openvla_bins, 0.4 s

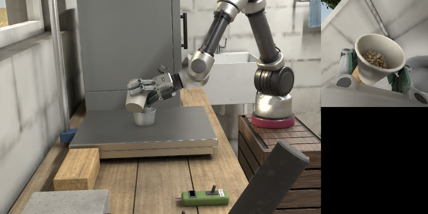R -93 -38 1595, -94 33 0, 20 57 80, 74. Camera 528, -4 -97 -26

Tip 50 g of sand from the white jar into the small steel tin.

126 120 127 79 127 141 159
